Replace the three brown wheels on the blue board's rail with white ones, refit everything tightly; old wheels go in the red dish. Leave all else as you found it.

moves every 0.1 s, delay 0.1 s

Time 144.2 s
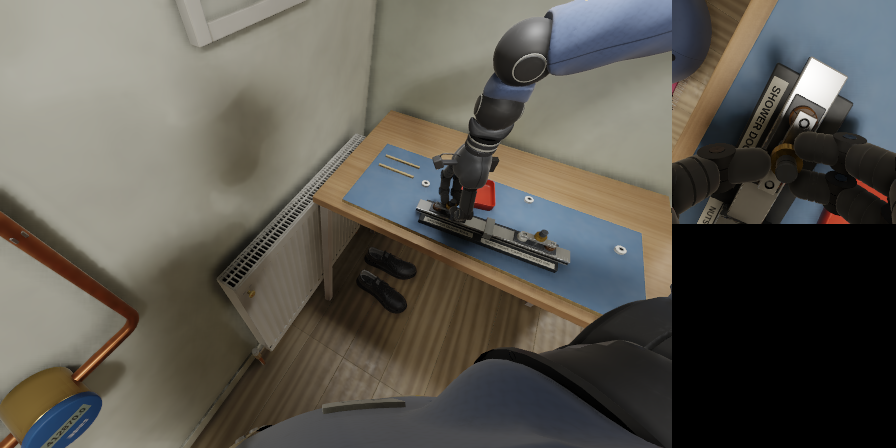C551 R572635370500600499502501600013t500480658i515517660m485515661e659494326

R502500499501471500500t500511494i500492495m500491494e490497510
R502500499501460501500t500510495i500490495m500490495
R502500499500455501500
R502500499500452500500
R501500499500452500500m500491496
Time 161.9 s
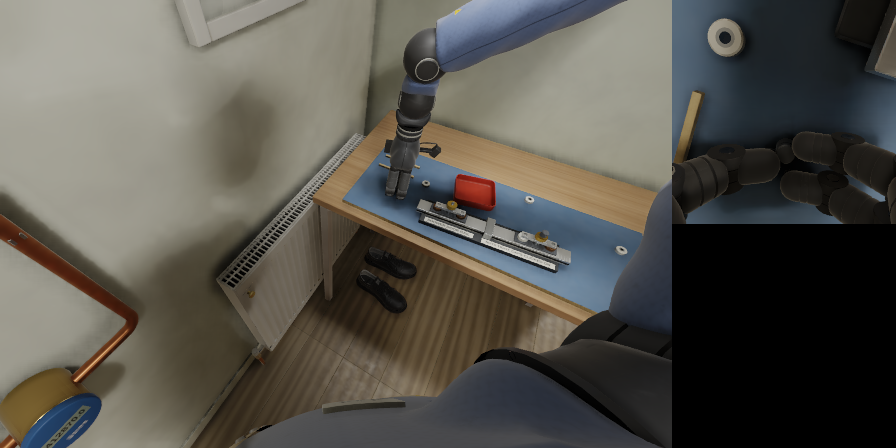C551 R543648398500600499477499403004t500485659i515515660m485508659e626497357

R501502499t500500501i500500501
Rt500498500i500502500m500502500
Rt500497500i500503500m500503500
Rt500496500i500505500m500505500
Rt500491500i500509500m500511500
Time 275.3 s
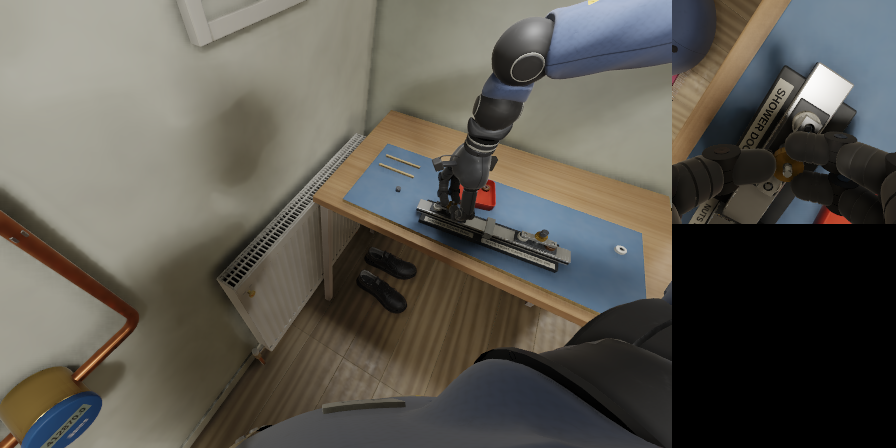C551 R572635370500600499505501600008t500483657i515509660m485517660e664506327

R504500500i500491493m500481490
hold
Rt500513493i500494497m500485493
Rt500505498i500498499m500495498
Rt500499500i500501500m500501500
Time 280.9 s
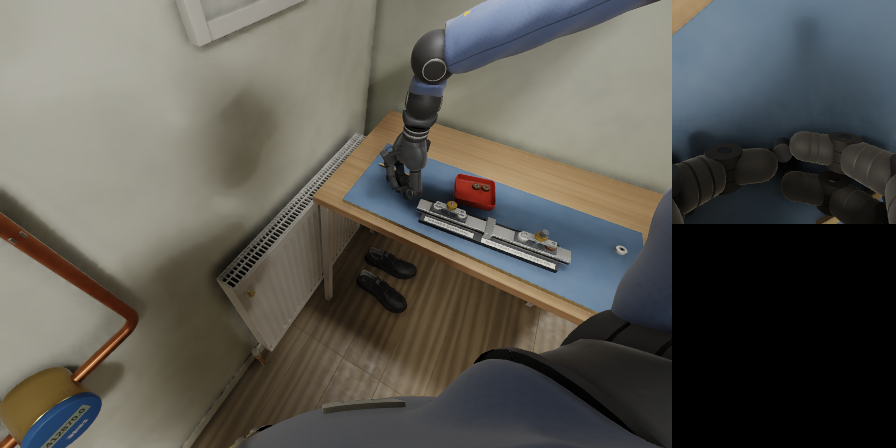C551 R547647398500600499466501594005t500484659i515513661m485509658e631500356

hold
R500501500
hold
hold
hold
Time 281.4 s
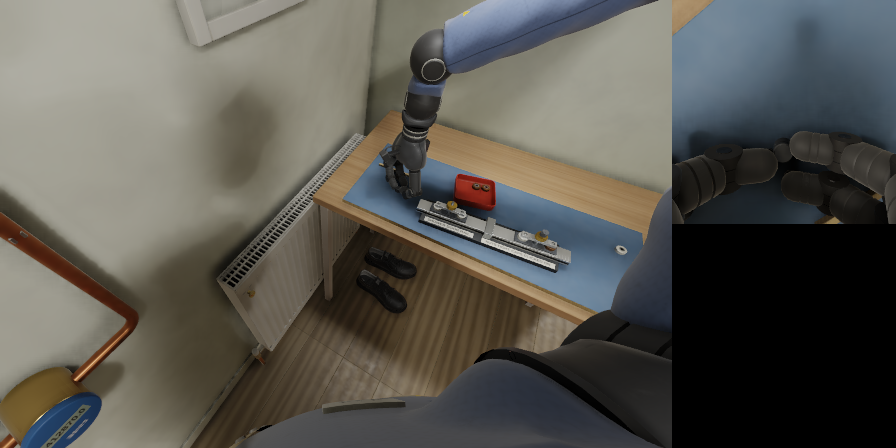C551 R547647398500600499466501594005t500484658i515513661m485509658e630500356

R502499499
R502497499
R501491499
R501485498
R505474495500501500500
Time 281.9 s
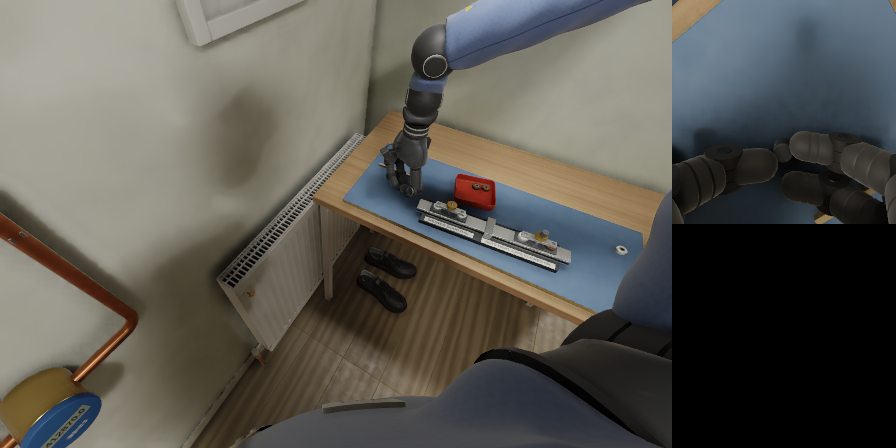C551 R547644398500600499466501594005t500484658i515513661m485509658e631498354

R511465490500502500500
R520462481500504500500e518490481
R529465472500506500500
R539474464500508500500
R544484459499509500500
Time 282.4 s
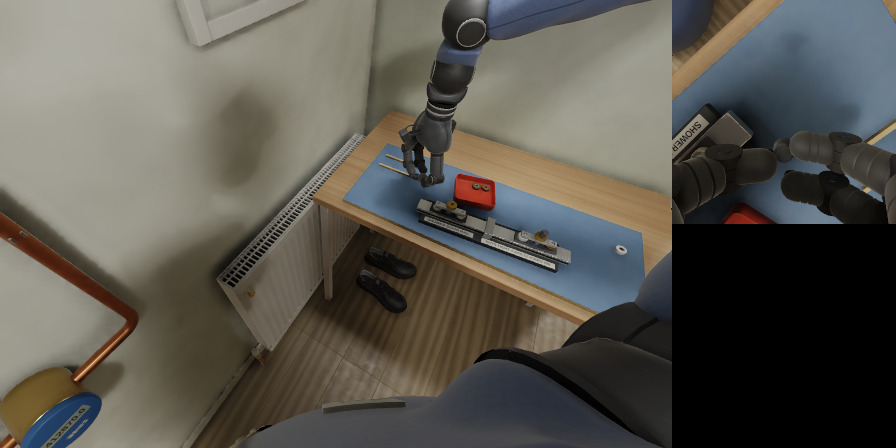C551 R559626387499600500474499597005t500484658i515513661m485509658e649494337

R542493461499509500500
R536499466499508499500
R526501475499506499500e515513488
R516501485499503499500
R509501493t500503499i500495497
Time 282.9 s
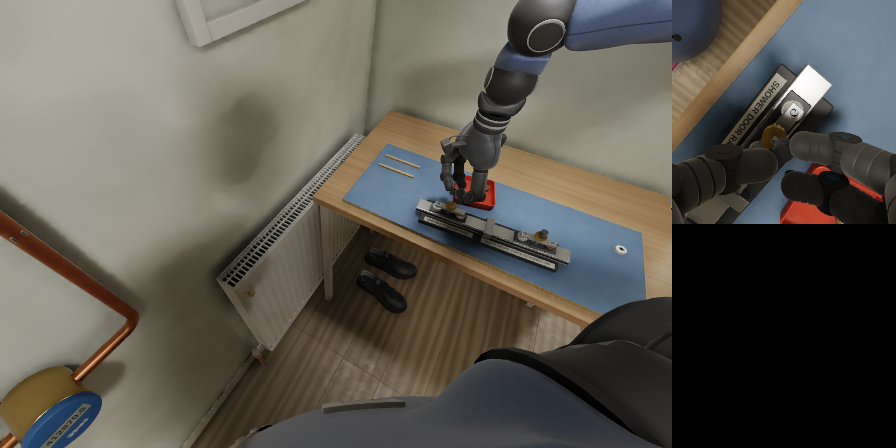C551 R573624372499600500486500599005t500484658i515513661m485509658e667504321

hold
hold
hold
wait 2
R502501499
hold
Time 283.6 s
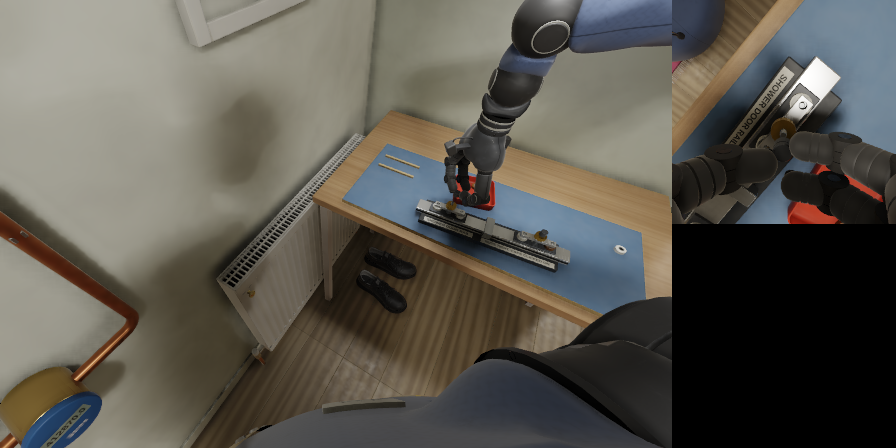C551 R574624371499600499486500599005t500484659i515513660m485509658e668504320

hold
R502500499
hold
R502501499
R501507499
R501512500
R501515500
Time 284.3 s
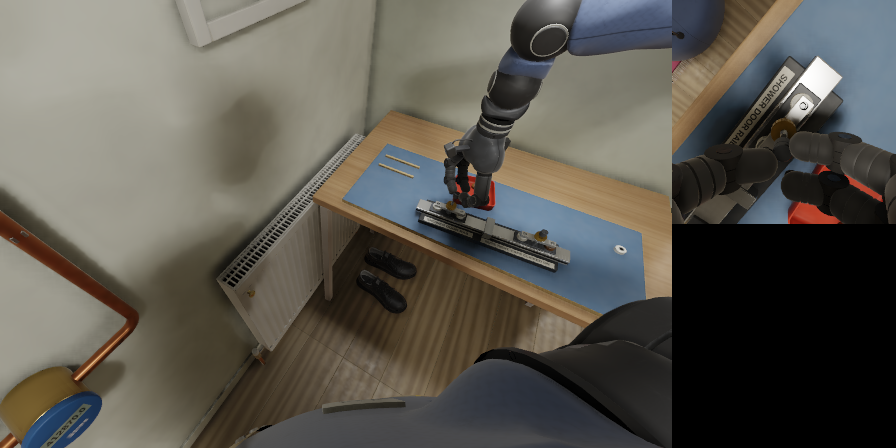C551 R574626371500600499486501599005t500484659i515513660m485509658e667504321

R501514499
R501510499
R502506499
R502503499
hold
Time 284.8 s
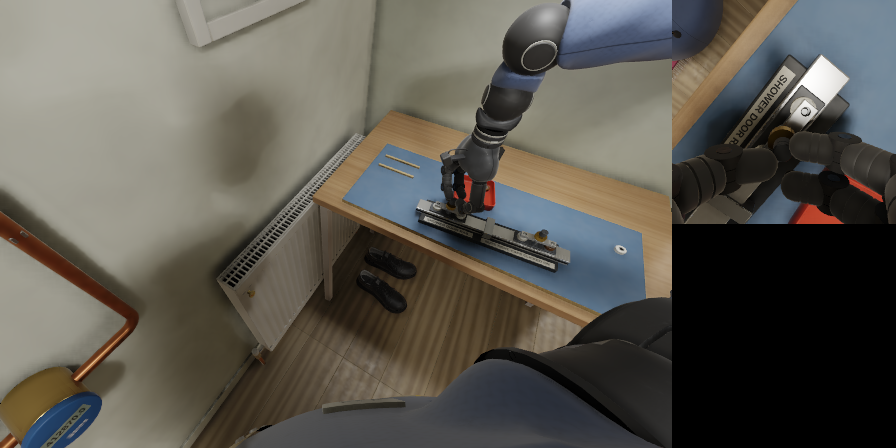C551 R574631371500600499486501599005t500484659i515513660m485509658e667505323

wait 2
Rt500502499i500496498
R502501499t500501499i500499499
Rt500499500i500501500m500501500
Rt500498500i500502500m500503500
Rt500496500i500503500m500504500
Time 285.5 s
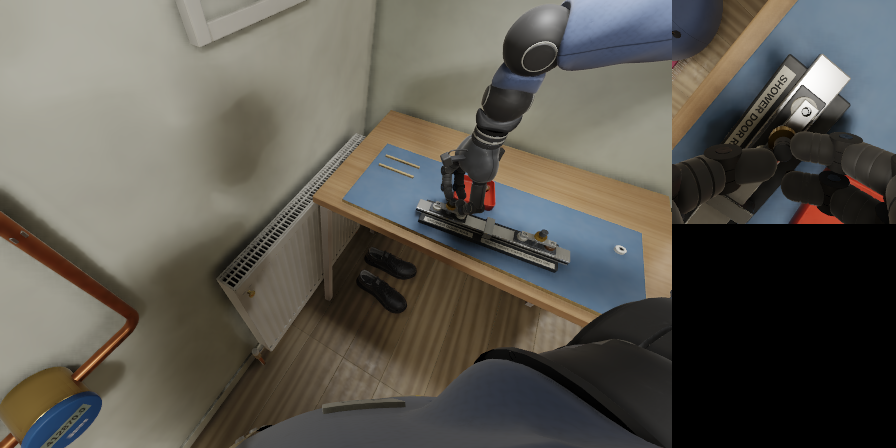C551 R574631371499600499486500599007t500483659i515514660m485510658e667506323

Rt500495500i500504500m500505500
Rt500494500i500508500m500510501
Rt500496500i500506500m500509501
Rm500507501
hold
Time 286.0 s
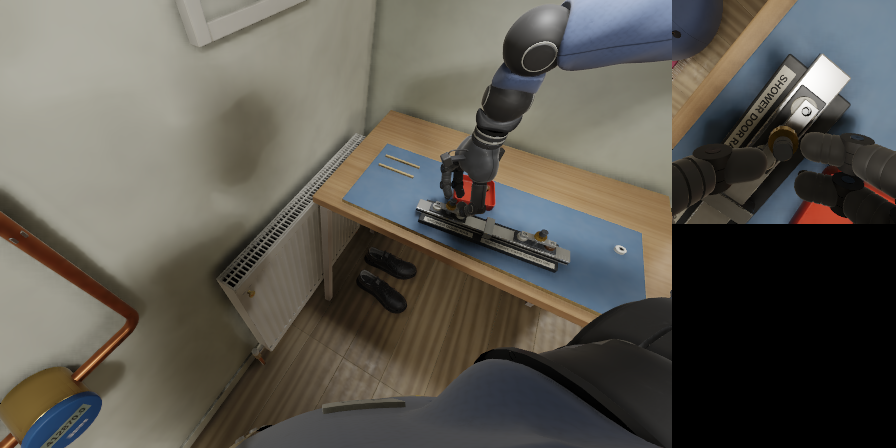C551 R574631371499600499486500599023t500476659i515522660m485521660e667506323

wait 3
R501499500t500501500
R501497500
R501493500
R500491501
R498493505
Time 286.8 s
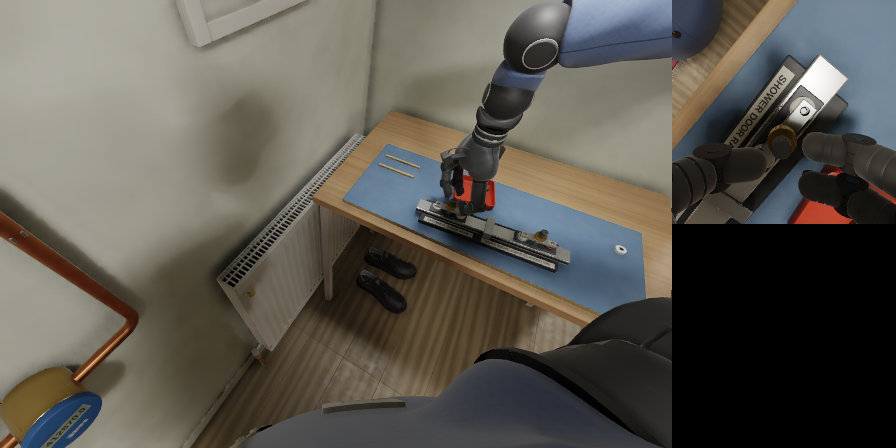C551 R574628372499600500486500599023t500477659i515522660m485522660e666504322

R496497508
R496501510
R496504509
R498506505
R500506502
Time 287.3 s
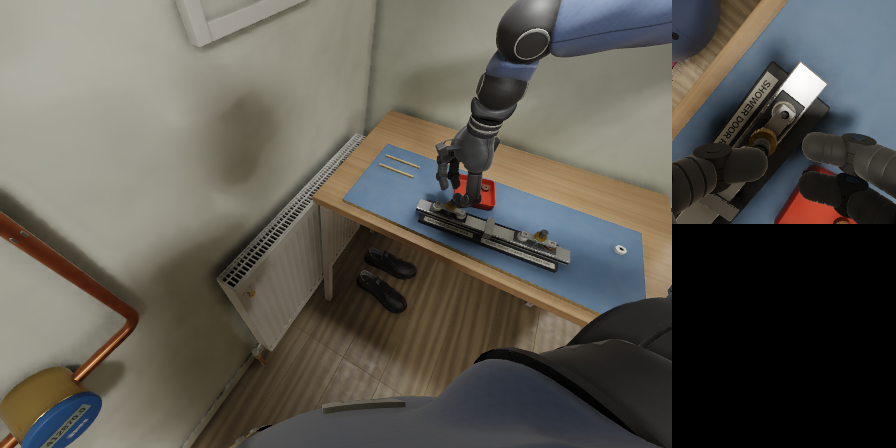C551 R572629376500600499486501599023t500477659i515522660m485522660e662501326

R502507500501501500500
R502511499
R502513499
R502514500t500499503
R502515500t500498505e491505514
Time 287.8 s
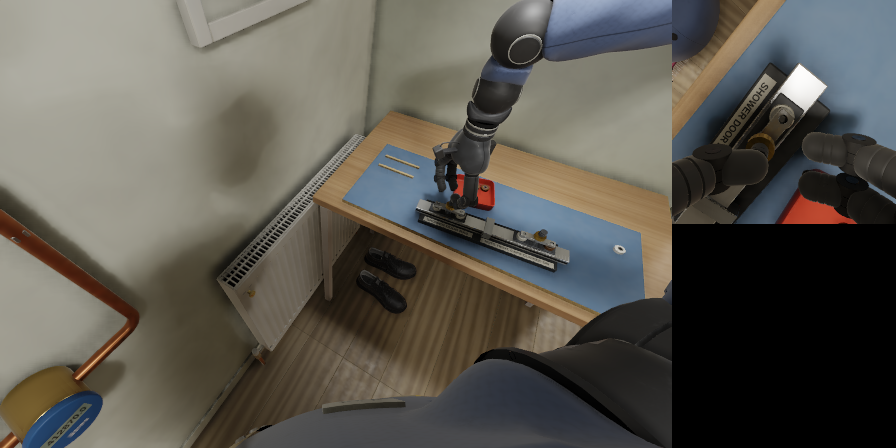C551 R572630376500600499487501599022t500478654i515522660m485522660e662502328

R502516500e491506514
Rt500498508
Rt500497509
Rt500496510
Rt500496511
R501513501t500495512
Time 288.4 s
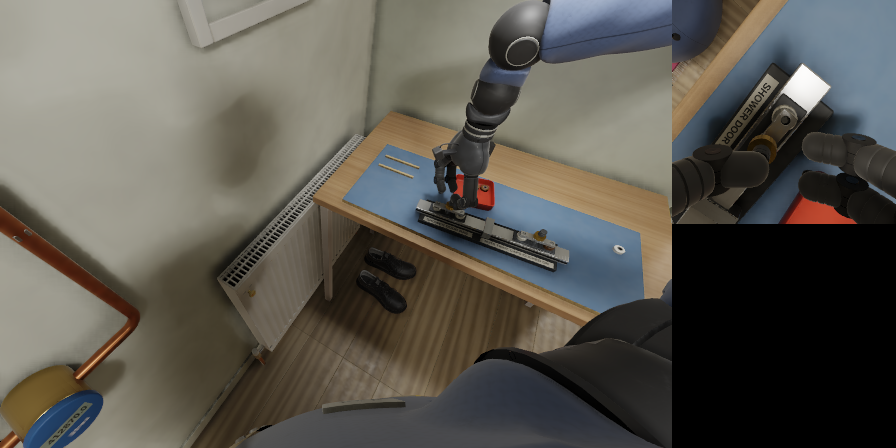C551 R572631376500600498486502599021t500478653i515522660m485522660e662503329

R501510501t500495513
R502505501t500491514i500502500m500503501
R502496500t500491513
R503488498t500490510m500502500
R508486492502502500500
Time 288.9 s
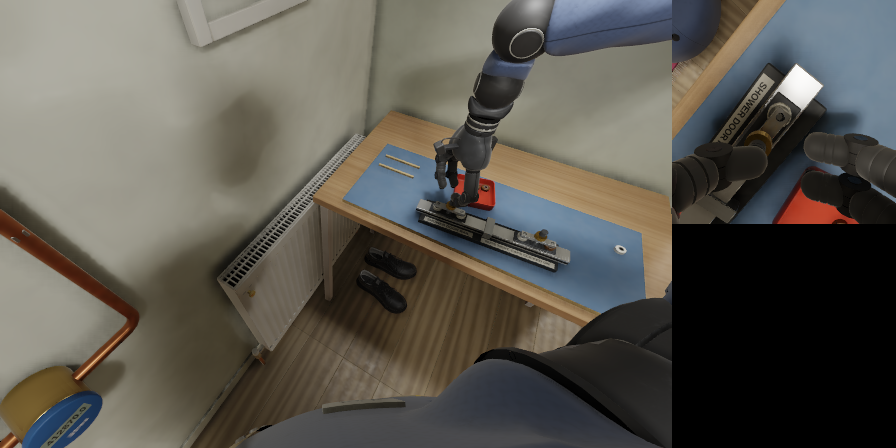C551 R572627376500600499487501599029t500472666i515524661m485524660e663501326

R516487487501505500500t500496500
R528492481501509500500t500504493
R536497477500511500500t500506491e527527475
R533501481500509500500e521526481
R524502487500507499500
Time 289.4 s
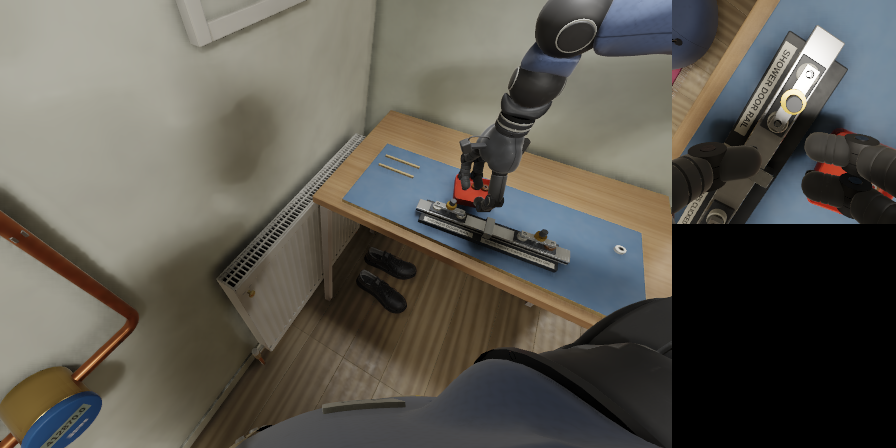C551 R584623368499600500501500600028t500473659i515524661m485524660e677515310

R518501490499506499500
R517500490499505499500
R518500489500505499500
R519501489500505499500
R518501489500505500500e501496493
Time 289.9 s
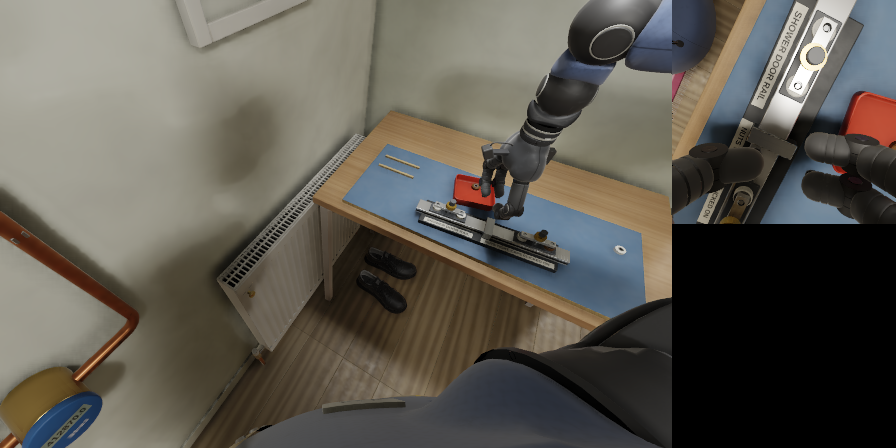C551 R594623362499600500511500599028t500474659i515524661m485524660e685528302

R516501490500504500500e498482493
R516500490499504499500e498475494
R517500490499504499500e497472494
R519500489499504498500e498471493
R518500489500504499500e497469491
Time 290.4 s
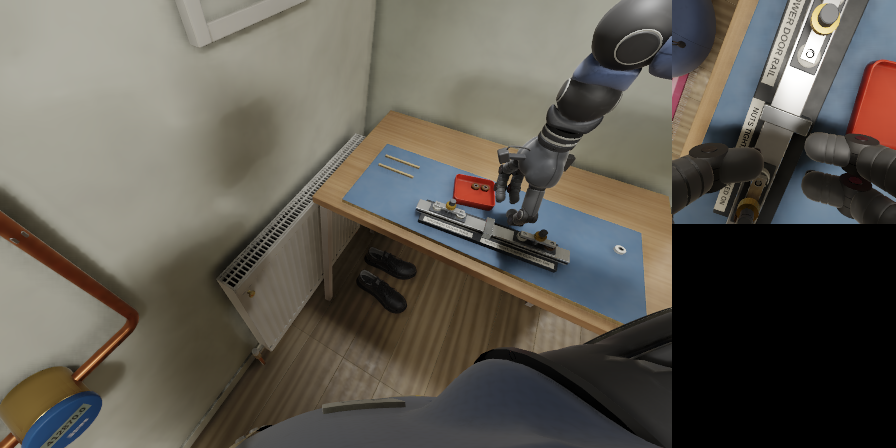C551 R600623358500600499518501598028t500474659i515524661m485524660e688529294

R517500490500504499500e496467492
R516499491500504500500e497474492
R514501491500503500500e498483494
R514502491500503500500e499488495
R517502489500505501500e497477489
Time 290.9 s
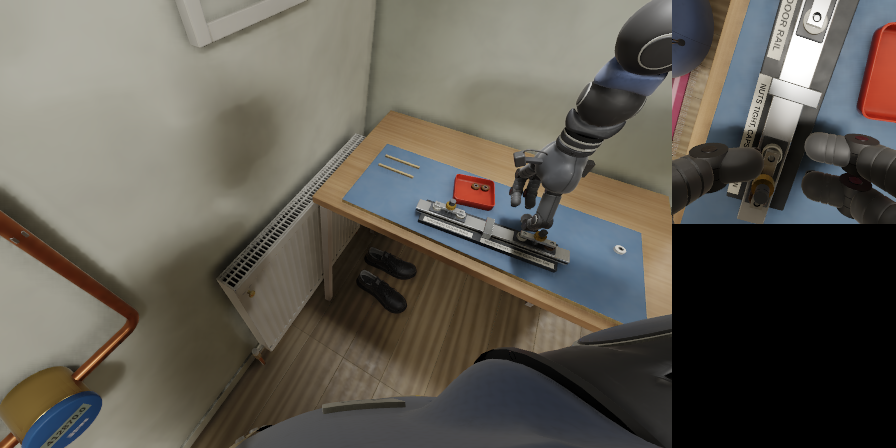C551 R606623354500600499525501597028t500474659i515524661m485524660e688516284

R523501486501507501500e493464481
R526500483501508500500e494468479
R522500485500507500500e498484485
R518501489500505501500e499493491
R512502494
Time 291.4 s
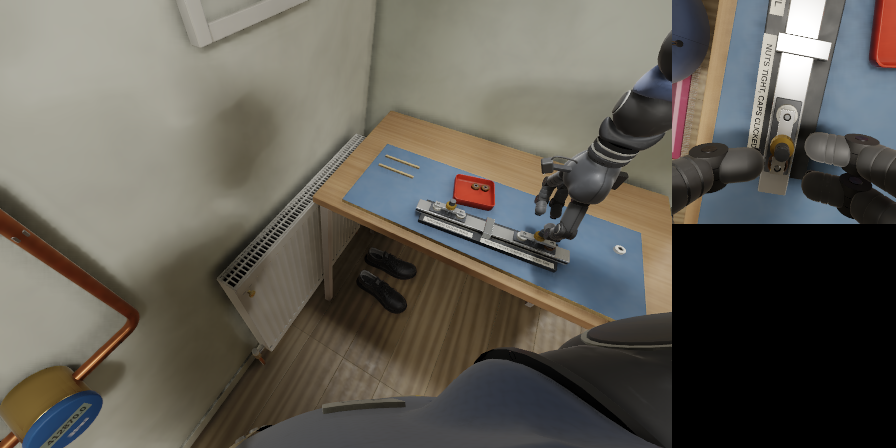C551 R616623348500600500536500593028t500474659i515524661m485524660e685499270

R506501497500501500500
hold
hold
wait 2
R501502499
hold
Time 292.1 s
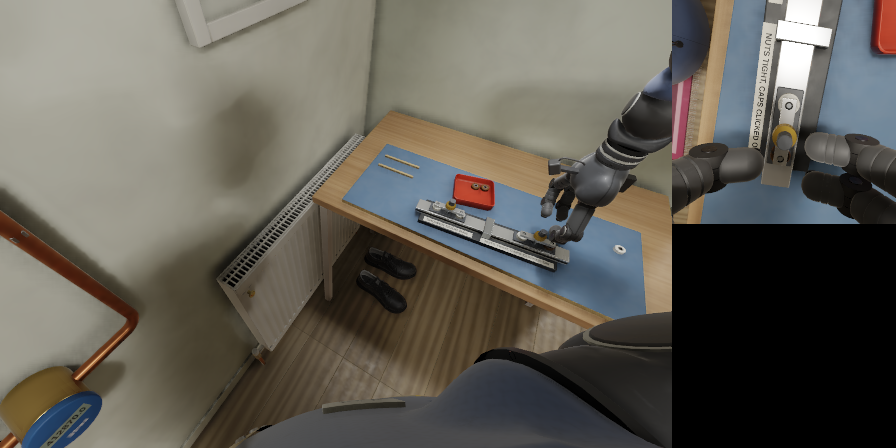C551 R617623347500600500537500593028t500474659i515524661m485524660e685498268

hold
hold
R501508499500499500500
R500515499500498500500
R500521498500498500500
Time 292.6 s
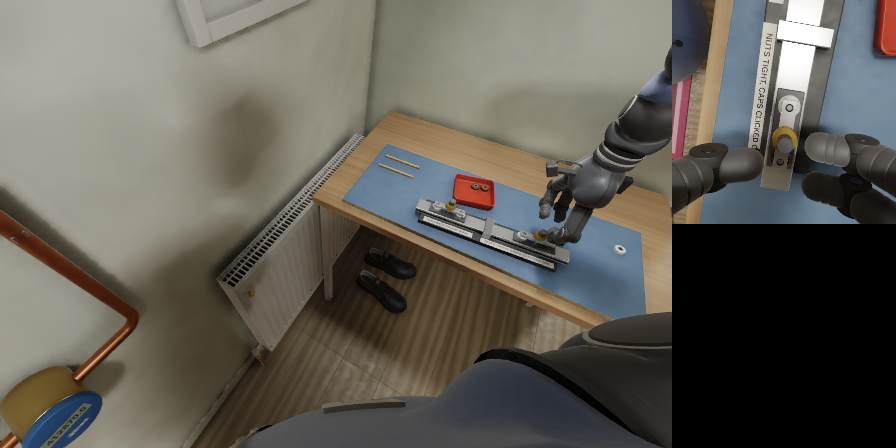C551 R617627348500600499535501594028t500474659i515524661m485524660e686500270

R501522498
R501519498501499500500
R502515499
R502510499
R502506499
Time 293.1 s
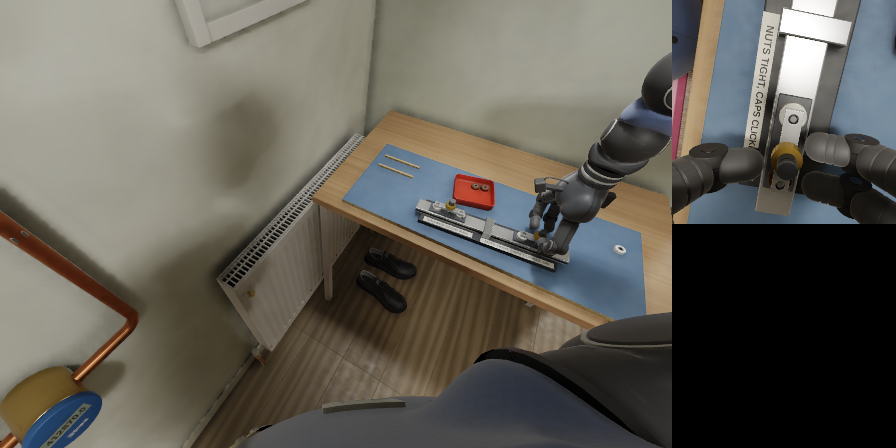C551 R617635347500600500534500594028t500474659i515524661m485524660e687504273

hold
hold
Rt500503500i500495499m500496500
Rt500504500m500495500
Rt500504500i500495500
Rt500504500i500495500m500495500
